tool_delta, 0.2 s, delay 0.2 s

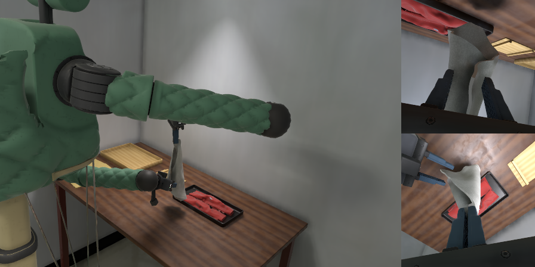R -59 581 1428, 7 100 7, -32 -5 95, 3. L -71 770 1371, 38 47 80, -90 -1 43, 44. Base. Camera 957, 3 35 94, 100 -9 0

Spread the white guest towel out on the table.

R500500500500500500497 L501502500500500500491 B500500500
